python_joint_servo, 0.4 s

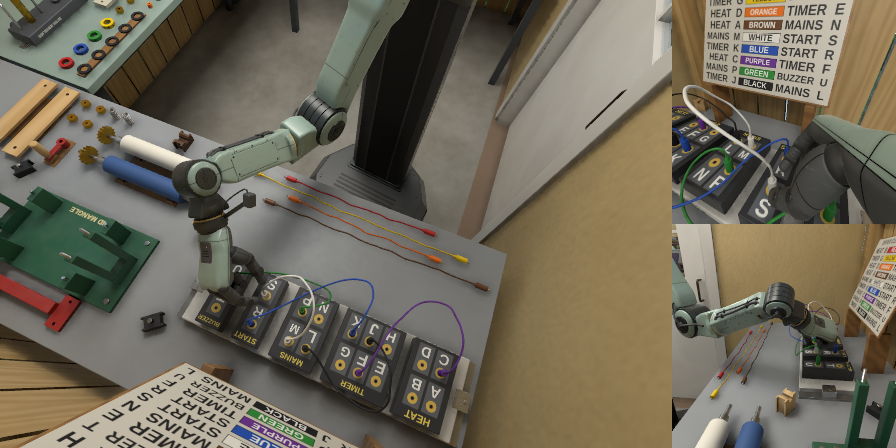R joints 14 29 85 42 -86 -9, 715 26 104, -8 52 -85, 97 22 4, 14, tips 19 33 149, 20 79 150, 8 53 89, -14 48 80. Torso joints 605. Base. Camera 789 249 852, -36 -19 -91, -50 86 2
arm.servo_j([0.249, 0.499, 1.484, 0.726, -1.495, -0.162])
arm.gripper.move(0.014)
arm.move_thumb(0.019, 0.033, 0.149)
arm.move_index(0.020, 0.079, 0.150)
arm.move_middle(0.008, 0.053, 0.089)
arm.move_ring(-0.014, 0.048, 0.080)
torso.move(0.605)
base.move(0.000, 0.000, 0.000)

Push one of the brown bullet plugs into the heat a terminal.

arm.servo_j([0.294, 0.556, 1.527, 0.824, -1.572, -0.255])
arm.gripper.move(0.011)
arm.move_thumb(0.019, 0.035, 0.149)
arm.move_index(0.020, 0.079, 0.151)
arm.move_middle(0.008, 0.052, 0.090)
